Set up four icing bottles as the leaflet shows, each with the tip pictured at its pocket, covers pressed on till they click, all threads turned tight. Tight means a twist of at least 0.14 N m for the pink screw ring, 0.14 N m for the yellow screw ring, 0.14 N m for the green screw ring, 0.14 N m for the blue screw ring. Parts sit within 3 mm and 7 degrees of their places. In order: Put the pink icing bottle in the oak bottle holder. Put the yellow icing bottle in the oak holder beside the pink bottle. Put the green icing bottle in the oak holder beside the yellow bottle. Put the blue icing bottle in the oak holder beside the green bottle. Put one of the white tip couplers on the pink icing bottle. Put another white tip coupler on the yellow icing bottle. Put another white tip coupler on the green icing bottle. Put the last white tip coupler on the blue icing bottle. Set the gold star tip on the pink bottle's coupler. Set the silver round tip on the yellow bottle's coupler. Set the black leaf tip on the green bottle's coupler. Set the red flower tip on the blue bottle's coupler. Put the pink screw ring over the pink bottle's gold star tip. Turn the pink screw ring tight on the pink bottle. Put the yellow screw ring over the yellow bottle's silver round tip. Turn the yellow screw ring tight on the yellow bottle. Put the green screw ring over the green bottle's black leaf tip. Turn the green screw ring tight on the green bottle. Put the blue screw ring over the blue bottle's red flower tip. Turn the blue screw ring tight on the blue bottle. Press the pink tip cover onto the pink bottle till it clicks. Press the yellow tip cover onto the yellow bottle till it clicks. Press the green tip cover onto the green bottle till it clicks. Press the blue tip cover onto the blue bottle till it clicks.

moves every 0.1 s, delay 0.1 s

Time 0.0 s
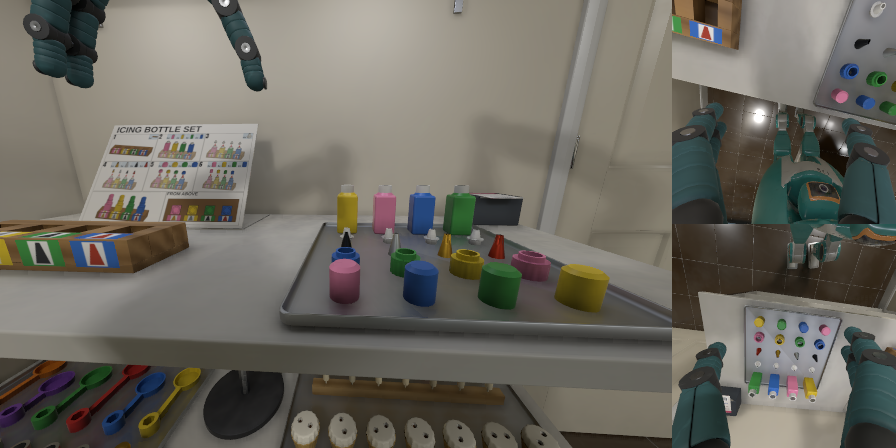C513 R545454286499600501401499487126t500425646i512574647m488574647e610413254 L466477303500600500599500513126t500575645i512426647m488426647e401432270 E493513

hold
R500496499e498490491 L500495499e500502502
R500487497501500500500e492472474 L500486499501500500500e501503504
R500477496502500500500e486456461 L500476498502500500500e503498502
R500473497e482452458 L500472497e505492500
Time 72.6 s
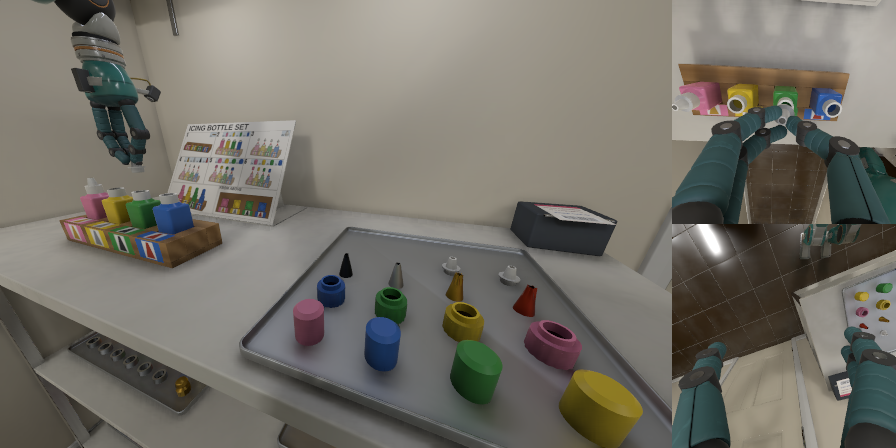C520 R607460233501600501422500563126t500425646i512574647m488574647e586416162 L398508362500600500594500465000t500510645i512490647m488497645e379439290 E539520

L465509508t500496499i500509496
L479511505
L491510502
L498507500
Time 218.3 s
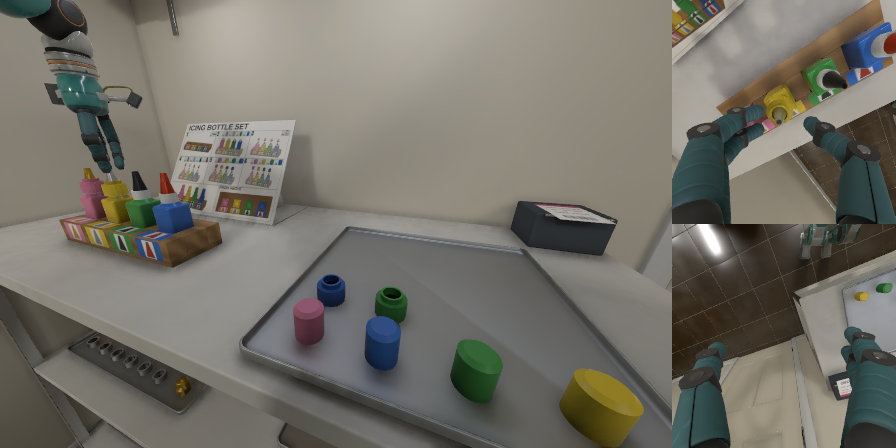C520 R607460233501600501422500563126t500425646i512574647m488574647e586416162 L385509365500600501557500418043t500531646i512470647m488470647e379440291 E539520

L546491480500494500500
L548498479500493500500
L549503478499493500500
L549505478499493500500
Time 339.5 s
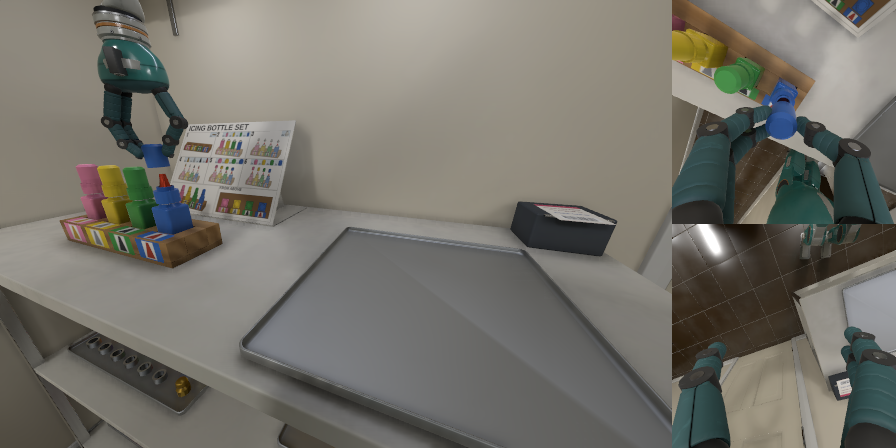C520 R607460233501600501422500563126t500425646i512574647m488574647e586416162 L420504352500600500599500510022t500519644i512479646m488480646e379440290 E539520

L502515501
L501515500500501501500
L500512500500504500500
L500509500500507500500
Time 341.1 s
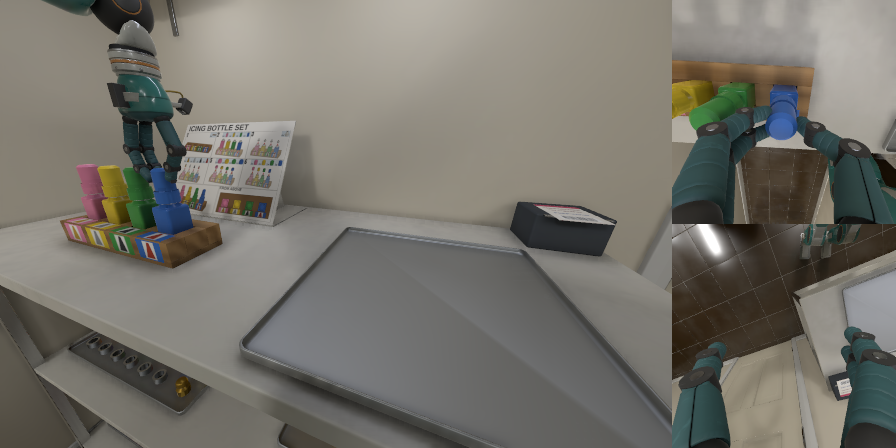C520 R607460233501600501422500563126t500425646i512574647m488574647e586416162 L421515352497600501593503464022t500519644i512479646m488480646e380441292 E539520

L500512500
Lt500471485i500523491m500523491
hold
L500505500
L500499500
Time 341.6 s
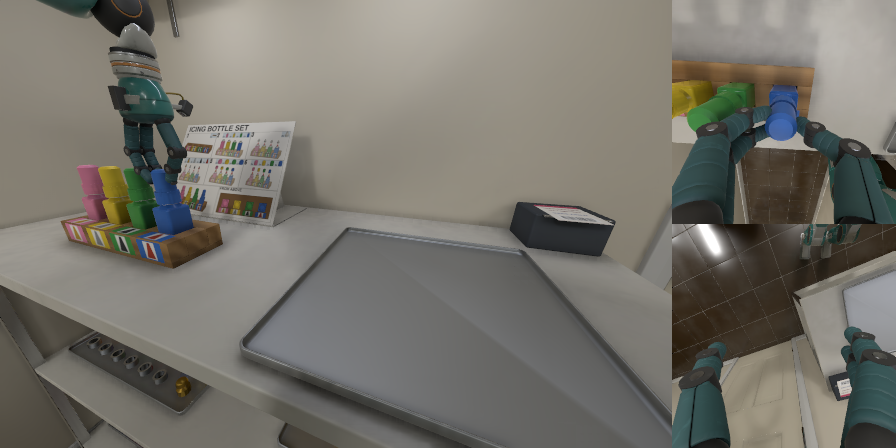C520 R607461233500600501422500563126t500425646i512574647m488574647e586416163 L421515352497600501593503464022t500519644i512479646m488480646e379441293 E539520

L500496500
L500494500
L500494500
hold
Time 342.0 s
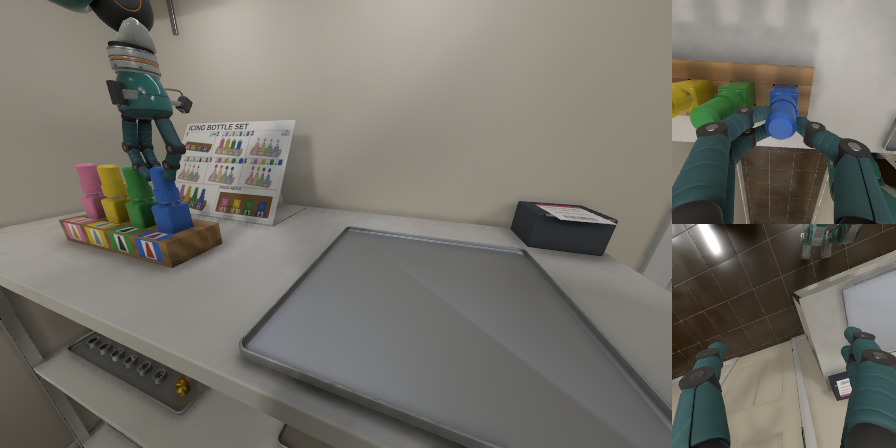C520 R607460233501600501422500563126t500425646i512574647m488574647e586416162 L421514352497600500593503464022t500519644i512479646m488480646e380441292 E539520

hold
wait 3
L500501500
L500504500
L500504500
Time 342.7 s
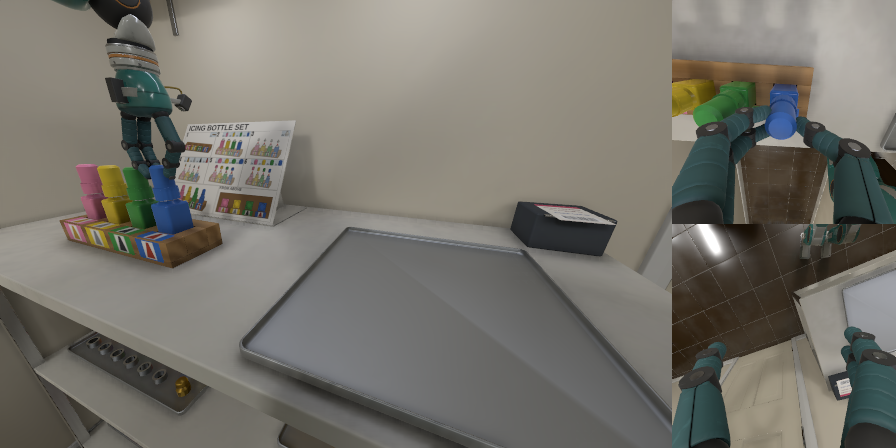C520 R607460233501600501422500563126t500425646i512574647m488574647e586416162 L421513352497600501593503464022t500519644i512479646m488480646e380441292 E539520

L500502500t500478490i500518493m500519493
Lt500492497i500506498m500507498
Lt500501500i500499500m500499500
Lt500502500i500498500m500498500
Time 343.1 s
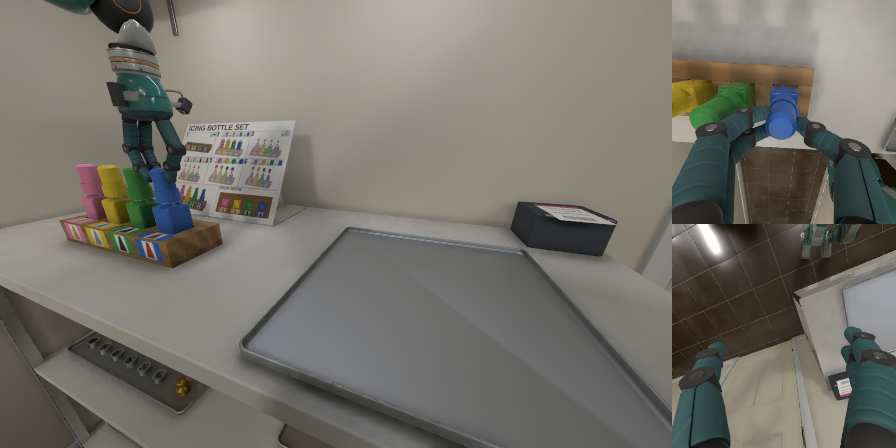C520 R607460233501600501422500563126t500425646i512574647m488574647e586416162 L421515352497600501593503464024t500520644i512478646m488479646e380441292 E539520

Lt500503500i500497500m500497500
Lt500503500i500496500m500496500
Lt500506500i500495500m500494500
Lt500506501i500497500m500496500
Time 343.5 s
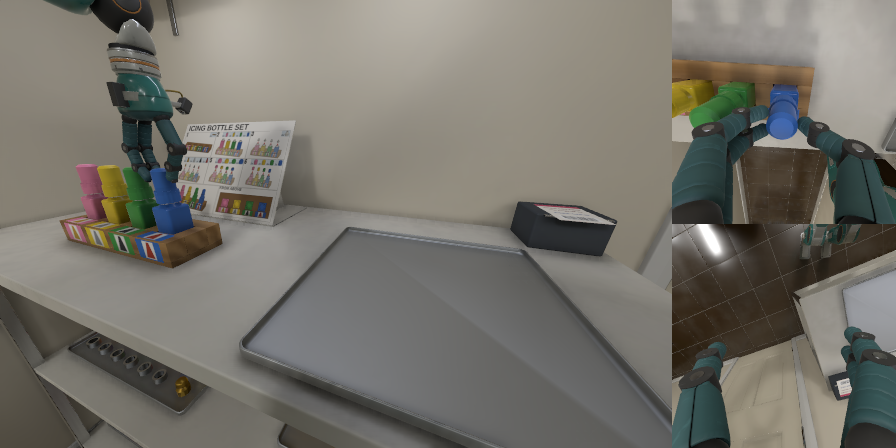C520 R607460233501600501422500563126t500425646i512574647m488574647e586416162 L421515352497600501593503464031t500524645i512475646m488476647e380441292 E539520

L500499499499500499500t500505501i500497500m500496500
L501491497499500498500t500512501i500490500m500489500
L503481495499500498500t500516500i500485500m500485500
L508471486
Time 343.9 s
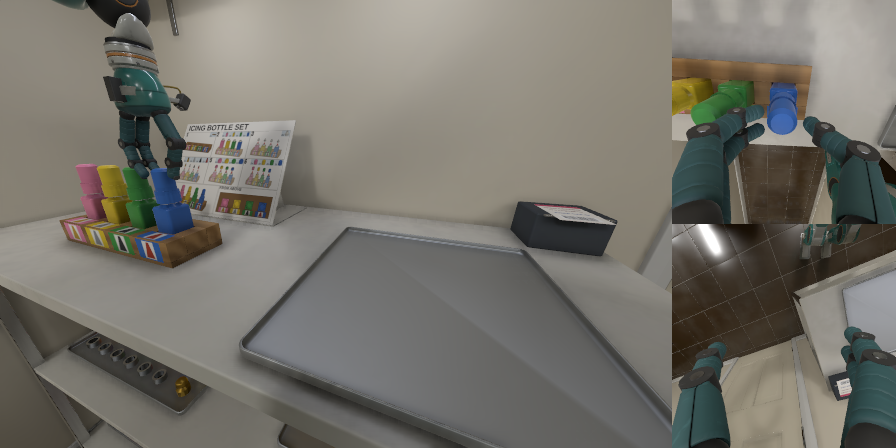C520 R607460233501600501422500563126t500425646i512574647m488574647e586416162 L421512351499600500593501464048t500533646i512468646m488468647e379441291 E539520

L512466477e494497487
L515466471e493498486
L516470470500500500500
L513477476
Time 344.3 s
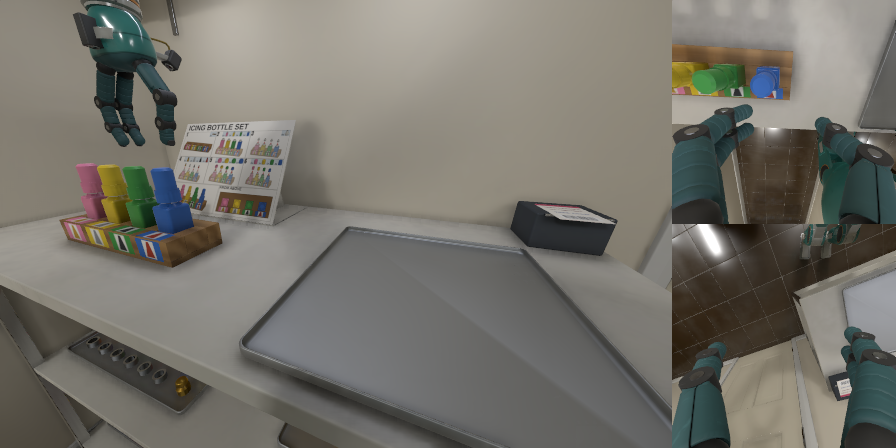C520 R607460233501600501422500563126t500425646i512574647m488574647e586416162 L427497341500600500593500464069t500544645i512458646m488458647e377439286 E539520

L510486483
L505494491
hold
hold
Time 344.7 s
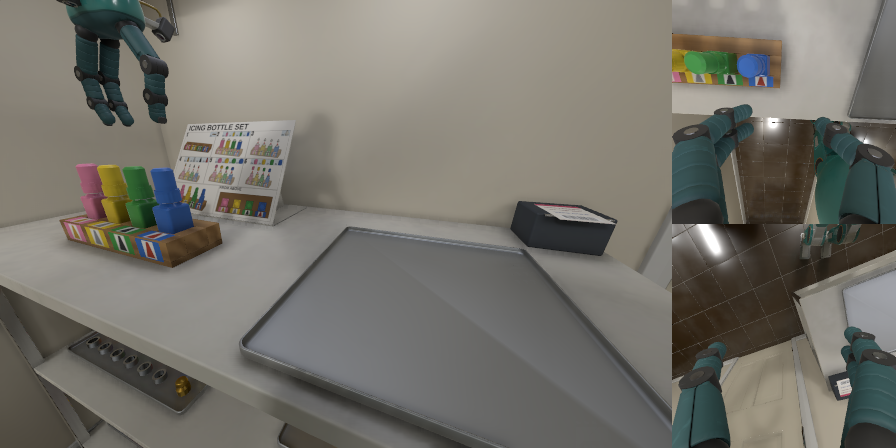C520 R607460233501600501422500563126t500425646i512574647m488574647e586416162 L430492335500600500594500465069t500544645i512458646m488458647e376438283 E539520

hold
hold
hold
hold
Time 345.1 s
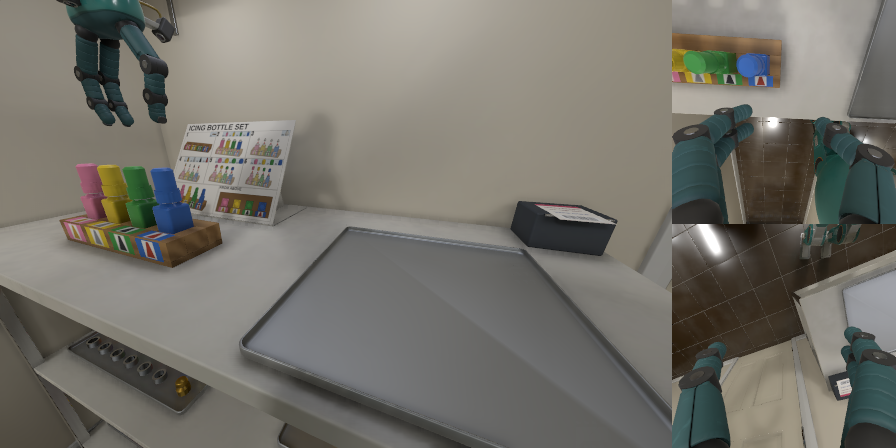C520 R607460233501600501422500563126t500425646i512574647m488574647e586416162 L430492335500600500594500465069t500544645i512458646m488458647e376438283 E539520

hold
hold
hold
hold
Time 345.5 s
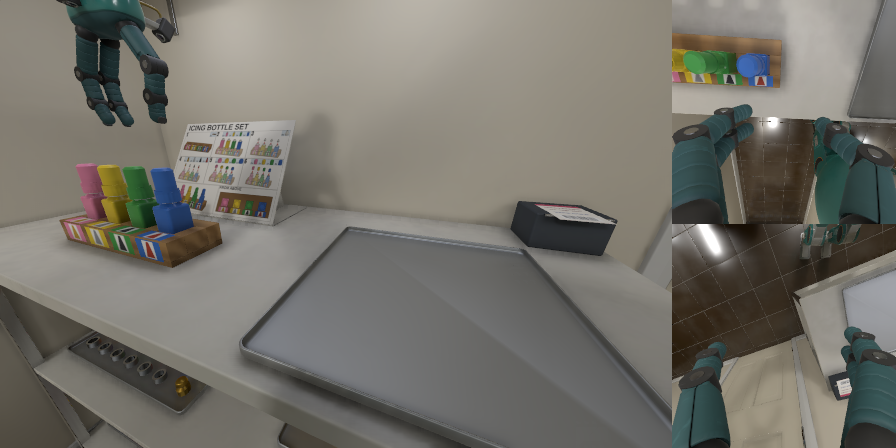C520 R607460233501600501422500563126t500425646i512574647m488574647e586416162 L430492335500600500594500465069t500544645i512458646m488458647e376438284 E539520

done
